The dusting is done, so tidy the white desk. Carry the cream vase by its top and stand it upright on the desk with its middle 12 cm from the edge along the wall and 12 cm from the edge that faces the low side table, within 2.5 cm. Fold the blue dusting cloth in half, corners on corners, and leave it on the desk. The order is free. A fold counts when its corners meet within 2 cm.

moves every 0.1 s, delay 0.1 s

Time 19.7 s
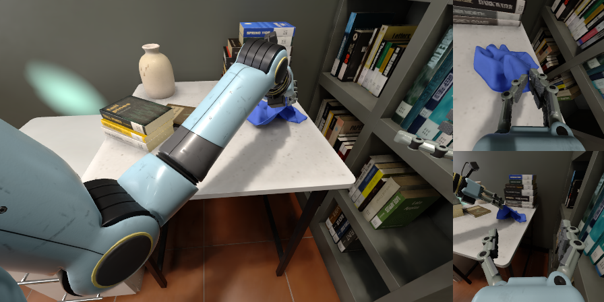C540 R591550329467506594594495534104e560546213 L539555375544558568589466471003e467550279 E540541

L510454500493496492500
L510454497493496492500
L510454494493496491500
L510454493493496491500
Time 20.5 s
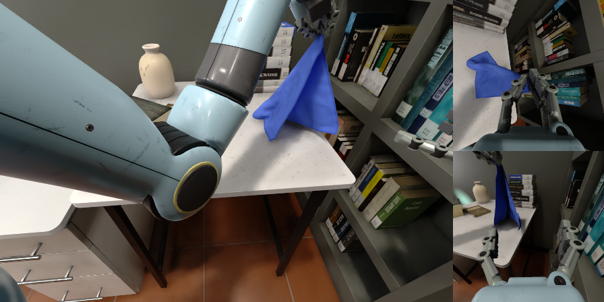C540 R591550329467506594594495534104e560546213 L548516371551560562580441491003e485539292 E540541

L510455491493496492500
L511456487493496492500
L511458485494496492500
L510463484494497493500
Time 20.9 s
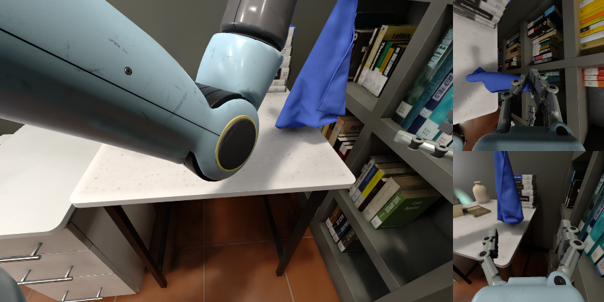C540 R591550329467506594594495534104e560546213 L552497367555560559572431502003e496529297 E540541

L509467486495497493500
L509471487495497494500
L508475488496498495500
L505484493498499497500
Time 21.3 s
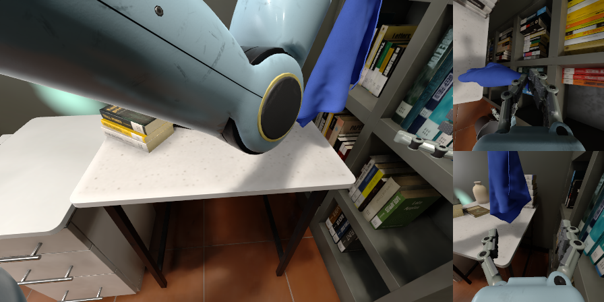C540 R591550329467506594594495534104e560547213 L556483360558558557564424512003e505520298 E540541

hold
hold
hold
hold
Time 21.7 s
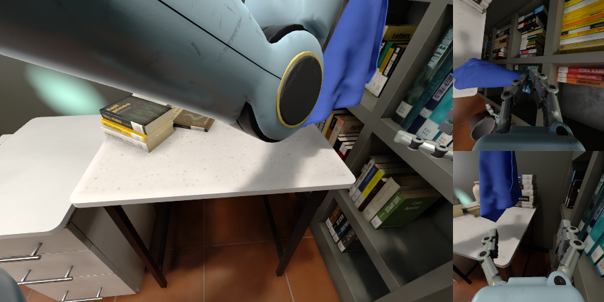C540 R591550329467506594594495534104e560546213 L557479359559558556562423514003e507517298 E540541

hold
hold
hold
hold
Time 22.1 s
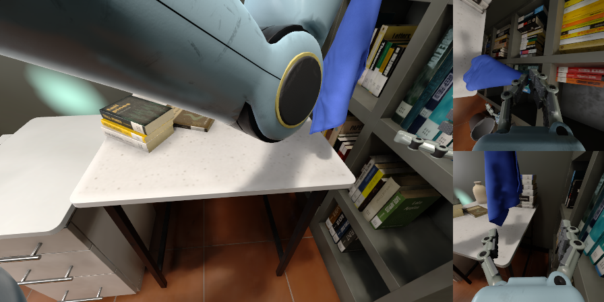C540 R591550329467506594594495534104e560546213 L557479359559558556562423514003e507517298 E540541

hold
hold
hold
hold
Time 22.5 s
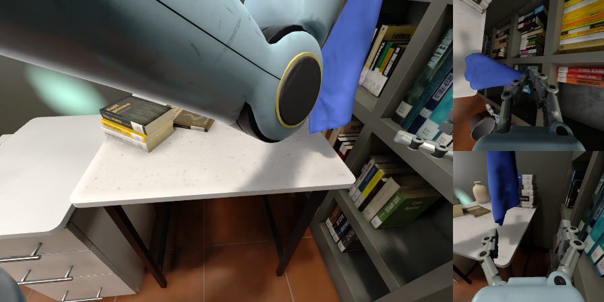C540 R591550329467506594594495534104e560546213 L557479359559558556562423514003e507518298 E540541

hold
hold
hold
hold
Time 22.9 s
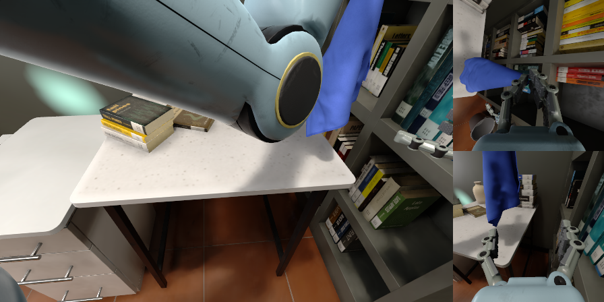C540 R591550329467506594594495534104e560546213 L557479359559558556562423514003e507518298 E540541

hold
hold
hold
hold
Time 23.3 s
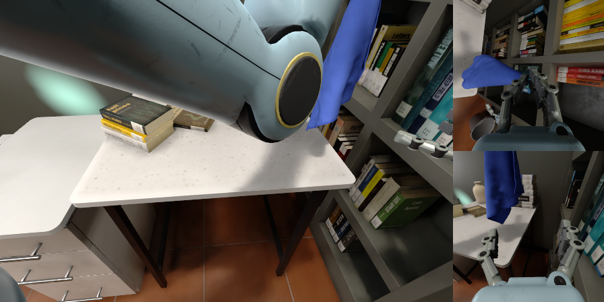C540 R591550329467506594594495534104e560546213 L557479359559558556562423514003e507518298 E540541

hold
hold
hold
hold
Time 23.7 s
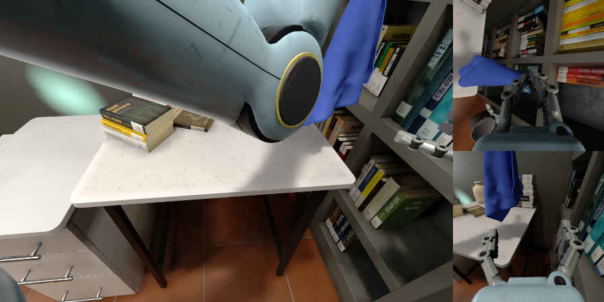C540 R591550329467506594594495534104e560546213 L557479359559558556562423514003e507518298 E540541

hold
hold
hold
hold
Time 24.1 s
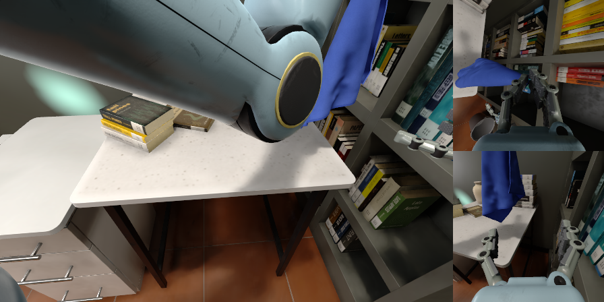C540 R591550329467506594594495534104e560546213 L557479359559558556562423514003e507518298 E540541

hold
hold
hold
hold
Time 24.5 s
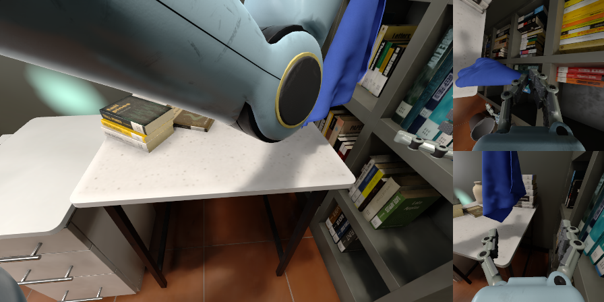C540 R591550329467506594594495534104e560546213 L557479359559558556562423514003e507518298 E540541

hold
hold
hold
hold
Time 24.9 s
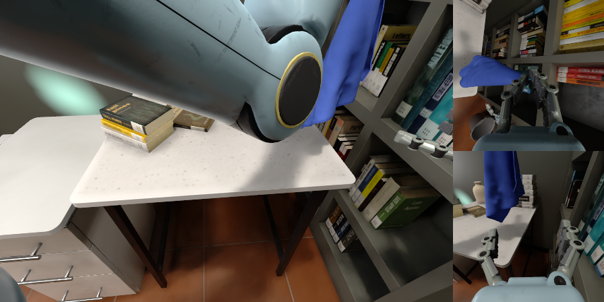C540 R591550329467506594594495534104e560546213 L557479359559558556562423514003e507518298 E540541

hold
hold
hold
hold
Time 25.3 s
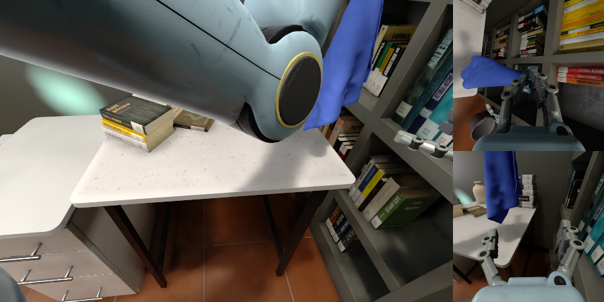C540 R591550329467506594594495534104e560546213 L557479359559558556562423514003e507518298 E540541

hold
hold
hold
hold
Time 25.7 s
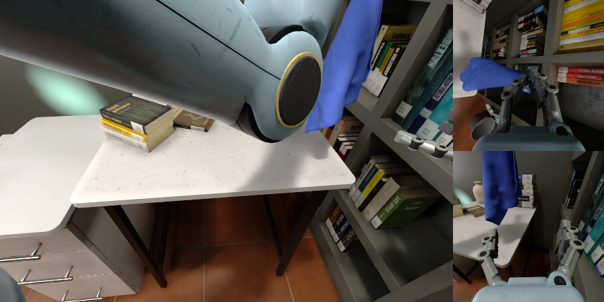C540 R591550329467506594594495534104e560546213 L557479359559558556562423514003e507518298 E540541

hold
hold
hold
hold
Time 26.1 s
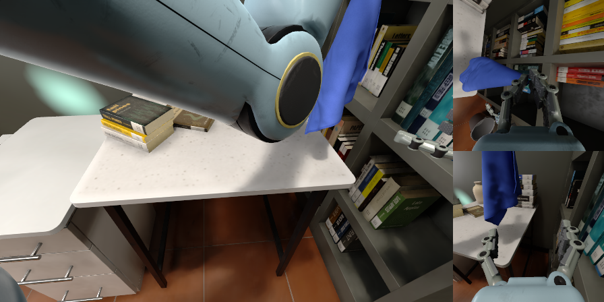C540 R591550329467506594594495534104e560546213 L557479359559558556562423514003e507518298 E540541

hold
hold
hold
hold
